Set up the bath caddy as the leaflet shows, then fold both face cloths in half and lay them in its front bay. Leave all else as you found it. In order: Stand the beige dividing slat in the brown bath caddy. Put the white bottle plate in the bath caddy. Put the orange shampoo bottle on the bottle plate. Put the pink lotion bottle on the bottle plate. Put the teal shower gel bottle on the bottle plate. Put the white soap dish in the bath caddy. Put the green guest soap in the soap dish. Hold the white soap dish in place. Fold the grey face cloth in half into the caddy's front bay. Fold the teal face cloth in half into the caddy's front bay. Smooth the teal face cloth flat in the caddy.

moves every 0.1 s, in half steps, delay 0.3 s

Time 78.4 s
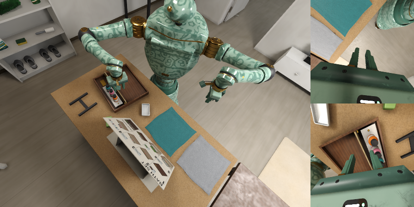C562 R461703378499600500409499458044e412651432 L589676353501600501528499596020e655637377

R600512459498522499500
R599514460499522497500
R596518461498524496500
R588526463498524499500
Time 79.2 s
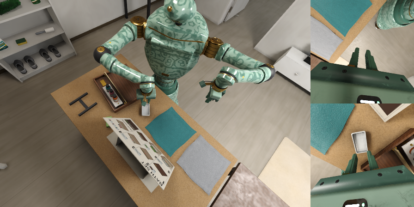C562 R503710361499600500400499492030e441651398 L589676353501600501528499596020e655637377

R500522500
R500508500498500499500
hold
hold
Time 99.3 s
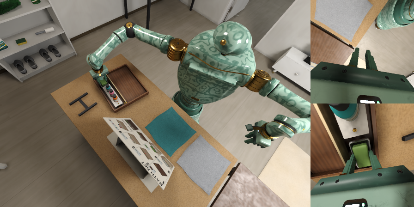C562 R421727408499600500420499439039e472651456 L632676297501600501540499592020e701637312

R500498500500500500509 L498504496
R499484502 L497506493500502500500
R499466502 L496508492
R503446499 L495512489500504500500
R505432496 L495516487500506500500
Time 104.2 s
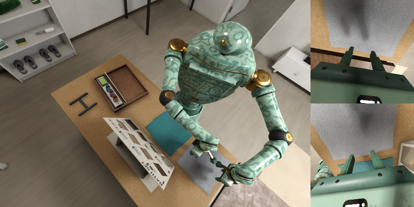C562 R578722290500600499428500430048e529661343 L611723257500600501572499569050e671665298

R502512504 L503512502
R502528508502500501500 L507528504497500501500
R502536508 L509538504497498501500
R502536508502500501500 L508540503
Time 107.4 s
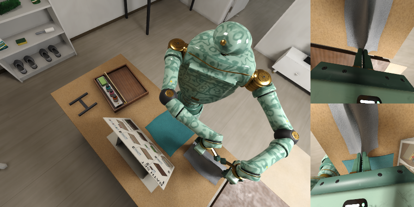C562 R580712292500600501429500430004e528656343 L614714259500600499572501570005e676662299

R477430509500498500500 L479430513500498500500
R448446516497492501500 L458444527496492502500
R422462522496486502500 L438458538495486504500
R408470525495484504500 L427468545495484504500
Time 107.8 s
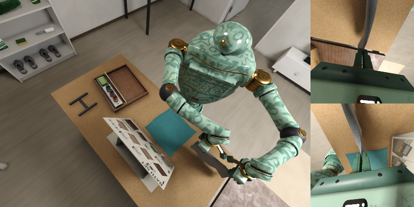C562 R579696293499600500429500430004e527646343 L613698260500600499572501570005e675653298

R404476527495484504500 L424472548495484504500
R404478527495484504500 L424474548494484506500
R406478528495484504500 L423474547494484506500
R407476527494484506500 L423476547495486504500
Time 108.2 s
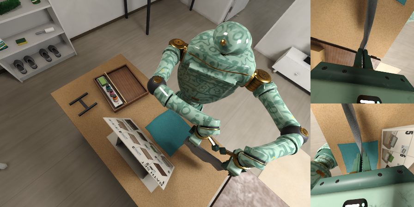C562 R562688298498600496436496423004e512641348 L600689268498600495564505577005e669646296

R411478525494486506500 L425476546495486504500
R429484520497488505500 L444480537495488504500
R454490515498492503500 L463488526496492502500
R479494505 L482494512
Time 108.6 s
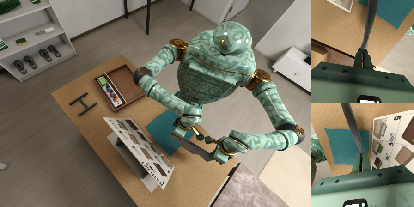C562 R542683303496599491445490417004e495639358 L583684279496599490555510583004e658640295

hold
R500500500
R501500503500498500500
L502498501499498502500
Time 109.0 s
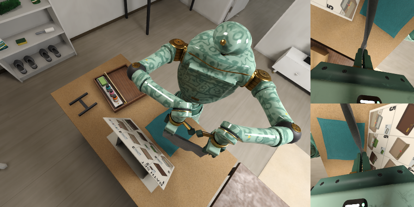C562 R533681306495599489449488415004e487639364 L576681283496599488551513585004e650637296

R500498500
hold
hold
hold
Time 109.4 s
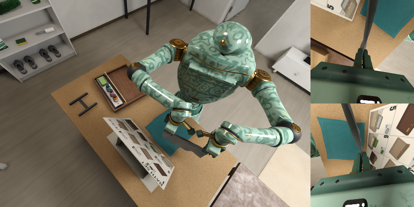C562 R533681306495599489450488414004e487639365 L576681283495599487550513586004e651637296

hold
L501500498
hold
hold
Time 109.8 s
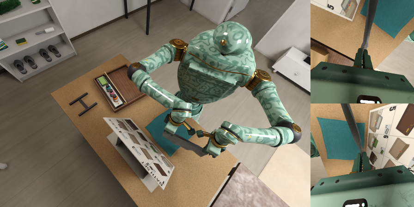C562 R533681306495599489450488414004e487639364 L576681283495599488550513586004e651637296

hold
hold
hold
hold
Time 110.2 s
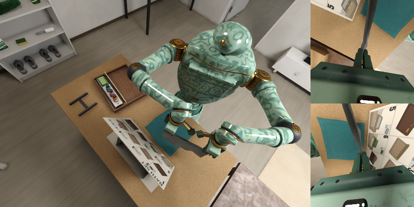C562 R533681306495599489450488414004e487639364 L576682283495599488550513585004e651637296

B500500497
B501498489
L501498503 B501496478
B501494466
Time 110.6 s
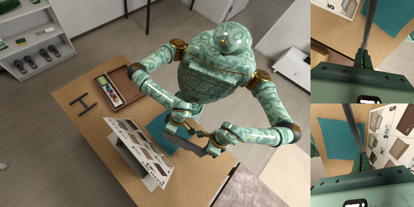C562 R533681306495599489449488415004e487639365 L576682283495599488550513585004e650637295

B501491454
L499498502 B501489444
B502488436
B502487431
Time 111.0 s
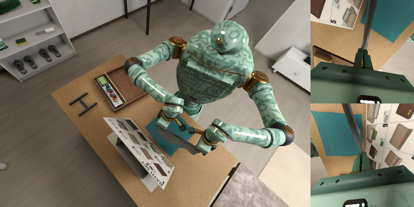C562 R520681314494599490441488420004e480639377 L560682287493599488558513580004e635637292

B501486427
L501498503500502500500 B501485424
B502485424
R501500503500502500500 B502486427
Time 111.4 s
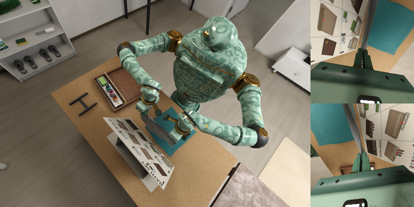C562 R498681332492599491428488431004e472639398 L533682299492599490571513569004e613637290

B502487432
B501489439
B501490448
B501492459
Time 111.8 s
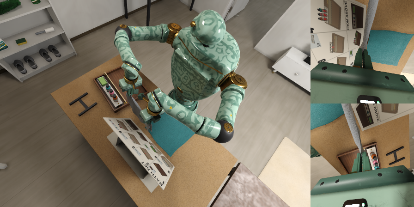C562 R476681361491599493415488449004e465639431 L502682320490599492585513550004e578637294

R501498498 B501494471
B501497483
hold
hold
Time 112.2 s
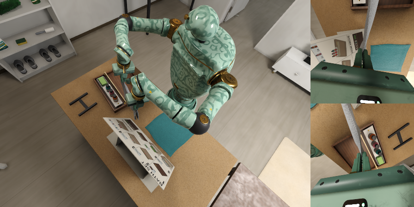C562 R466681382490599494408488462004e465639455 L486681338489599493592513537004e555637302

hold
hold
hold
hold
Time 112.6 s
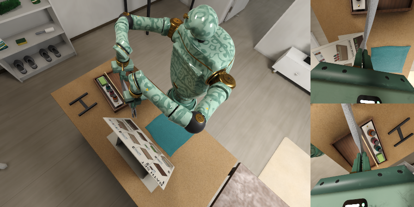C562 R465681384489599495407488464004e465639459 L484681340488599494592513536004e550637303

hold
hold
hold
hold
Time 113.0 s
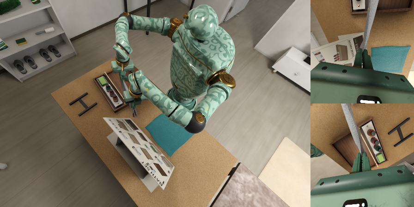C562 R465681384489599495407488464004e465639459 L484682340488599494592513536004e550637303

hold
hold
hold
hold
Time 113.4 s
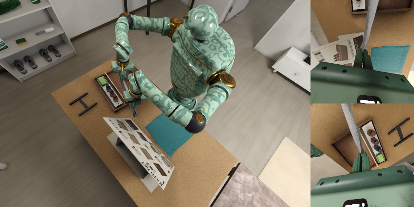C562 R465681384489599495407488464004e465639459 L484681340488599494592513536004e550637303

hold
hold
hold
hold
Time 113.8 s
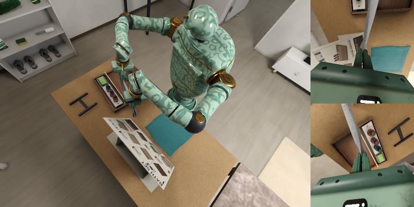C562 R465681384489599495407488464004e465639459 L484681340488599494592513536004e550637303

hold
hold
hold
hold
hold
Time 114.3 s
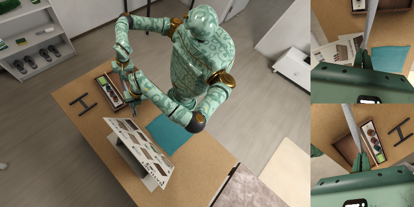C562 R465681384489599495407488464004e465639459 L484681340488599494592513536004e550637303

R491500513499498502500 L494498516499498502500
R480500530499496502500 L488500533498496503500
R463500552498492503500 L478500558498492503500
R451498569498488506500 L470500576498488506500
R447500575497488508500 L465498587497488508500
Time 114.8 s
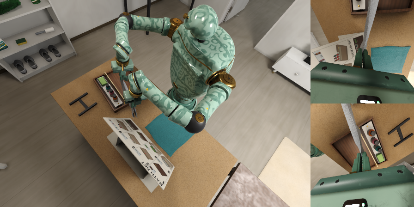C562 R463681386489599494408487463004e465640462 L483682342488599493592514537004e548636305

R444500576497488508500 L465500587497486508500
R444500576497486508500 L465502587497486508500
R445502574497486508500 L464502586497486508500
R446508572497486508500 L465508585496486509500
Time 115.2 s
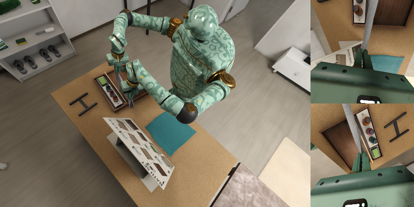C562 R454681398486599491412483456004e465643474 L477682356485598490588518543004e541634314

R451516566499486509500 L469518578496486509500
R468534544 L479536553
R485550522 L490552525501496503500
R496558507e507542512 L496560507
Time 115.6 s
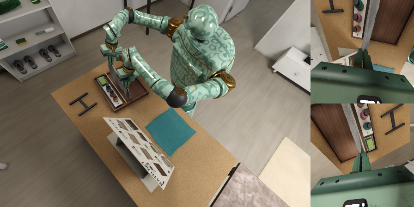C562 R442682415482598487418478448004e467648490 L470683375482597486582523552004e531632331

R502560501e506540509 L499560502
R502556501 L502554501
R503548502499498502500 L503548502
R510540507 L511542505
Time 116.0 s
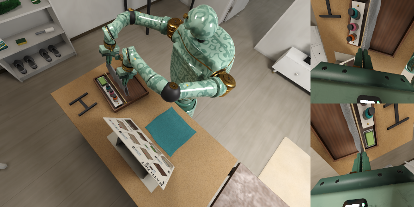C562 R437692421480597487420476445004e469656496 L467693382480597484579525555004e527637338

R520536513 L518538512
R527532521 L525532520
R530530523 L530530523
R532530524 L532530524
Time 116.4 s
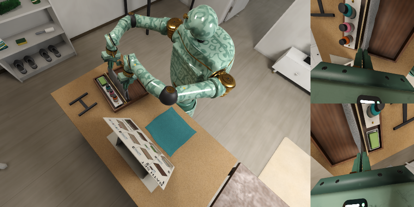C562 R438703421480597486420476445004e471662498 L468705383480597485579525555004e526644337

R532532524 L534532525
R534534525 L534536525
R534536525 L532538524
R534538525 L532540524
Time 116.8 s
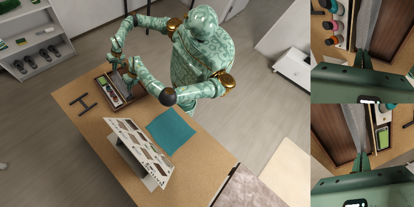C562 R445712427480597486420475445004e475665506 L474713388480597485579526555004e526648338

R533538522 L532538524
R533538522 L532538524
R532538524500498500500 L532538524
R527532521 L527532521
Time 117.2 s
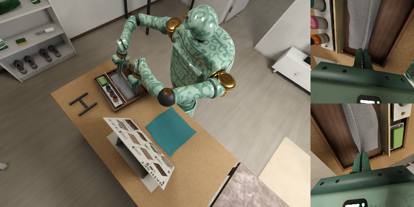C562 R451719432480597486420476445004e478666510 L481720393480597485579525555004e526651339

R522524517 L523524516
R513514509 L512512508
L505504503
hold
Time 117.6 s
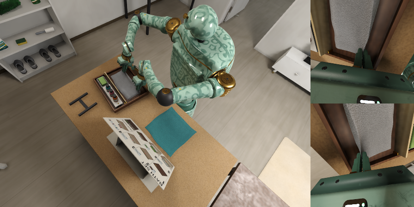C562 R458728437480597486421476444004e483667516 L488729398480597484579526555004e525655342

hold
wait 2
R502496501500500500520 L500498500500500500520
R502492501 L502494501
R503482502 L503484502
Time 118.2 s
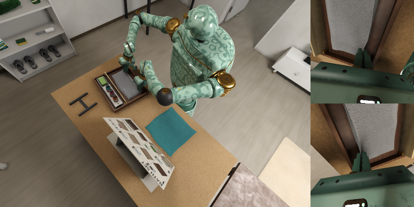C562 R459729437480597486421476444004e483668516 L489730399480597485579526555004e525656342

R508472503 L509472501e502488494
R514466490 L516466491
R522468474501500498500 L521468476501498498500
R529482447502498497500 L529480450502498497500
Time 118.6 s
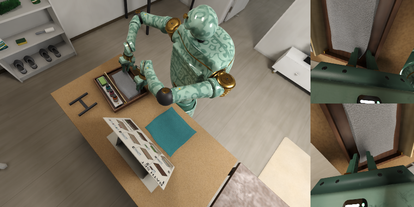C562 R460726438480597486420476445024e484666517 L489728399480597485579525555024e525654342

R533494426505498496526 L537494426503498495526
R538500415505498496500 L541502417503498495500
R539500413503498495500 L543502415503498495500
R540500416503500495500 L543500418503498495500
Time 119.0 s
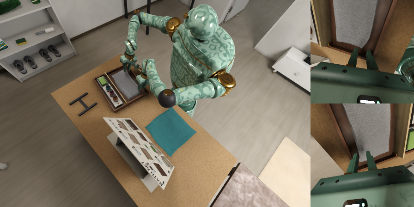C562 R465721430482597486421477444026e477669507 L494722392481597486579524556024e529650330

R540500416503498495500 L541500417503498495500
R543498415502498497500 L544500416503498495500
R544498416502498497500 L547502419503498495500
R547498419503498495500 L551502421502498494500e576510433
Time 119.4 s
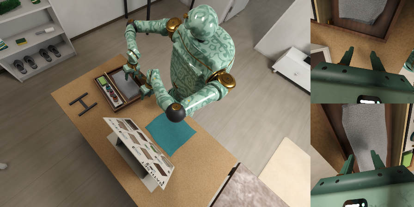C562 R472721413485598489420482443050e471672491 L502723376484598488579520558050e537650317

R550500423503498495500 L552500422502498494500e580506438
R552500422502498497500 L556500424503498495500e586500444
R556500424502498497500 L558502428503498495500e592504449
R558498428502498497500 L560500429503498495500
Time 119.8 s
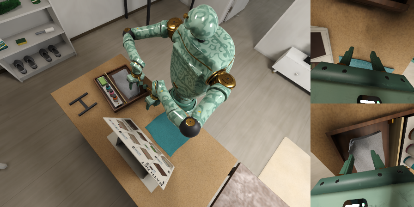C562 R483721393489599492421487441050e468672464 L513723356488599491579515559050e557651297

R560498429502498494500 L563500431503498495500
R562498433502498494500 L565502435502498494500
R565500435502498497500e536502421 L567502436502500494500
R567500436502498497500 L568500438503498495500
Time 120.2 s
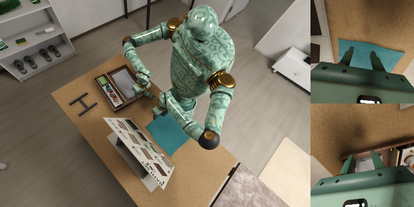C562 R495722376492600495421490439050e471671444 L526723339491599494579511561050e578651287

R568500438502498497500 L572500440503498495500
R570500439501498496500 L572500440503498495500
R569500440502498494500 L571500441503498495500
R567500439503498495500 L570500443502498494500
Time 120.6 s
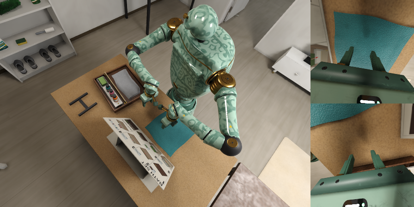C562 R507722364495600497422494438050e477671430 L538723327494600496578507562050e596652284

R565498443502498497500e562502440 L566500445502498494500
R552498455 L552500458
R533500472499500497500 L536500471
R513500487 L516500487
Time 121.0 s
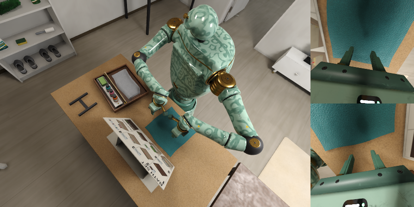C562 R522722350498600500422499437050e489670414 L554723314498600498578503563050e620652286

hold
R500498500 L500500500501500498500
hold
hold
